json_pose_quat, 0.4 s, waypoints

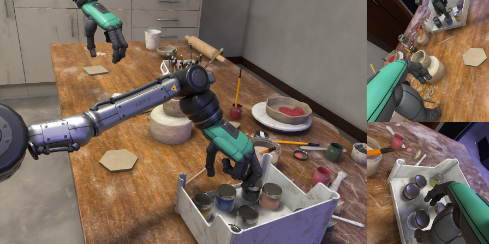R 703 -261 89, 1 1 -100, 77 -64 0, 57, tips 15 11 124, 24 83 125, 6 83 125, -10 40 66, -21 39 60. L 532 162 215, 1 -1 -100, -71 70 -1, 57, tips 15 -11 124, 24 -83 125, 6 -83 125, -10 -40 66, -22 -39 60. Camera 378 -706 506, 37 79 -49, 92 -38 9
{"right": {"position": [0.703, -0.261, 0.089], "rotation": [0.002, -0.906, -0.423, -0.004], "gripper": 0.057, "thumb": [0.015, 0.011, 0.124], "index": [0.024, 0.083, 0.125], "middle": [0.006, 0.083, 0.125], "ring": [-0.010, 0.040, 0.066], "little": [-0.021, 0.039, 0.060]}, "left": {"position": [0.532, 0.162, 0.215], "rotation": [0.004, -0.384, 0.923, -0.006], "gripper": 0.057, "thumb": [0.015, -0.011, 0.124], "index": [0.024, -0.083, 0.125], "middle": [0.006, -0.083, 0.125], "ring": [-0.010, -0.040, 0.066], "little": [-0.022, -0.039, 0.060]}}

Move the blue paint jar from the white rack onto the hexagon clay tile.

{"right": {"position": [0.701, -0.269, 0.058], "rotation": [0.003, -0.906, -0.423, -0.004], "gripper": 0.054, "thumb": [0.015, 0.012, 0.124], "index": [0.024, 0.081, 0.125], "middle": [0.006, 0.081, 0.125], "ring": [-0.010, 0.041, 0.066]}, "left": {"little": [-0.021, -0.039, 0.060]}}
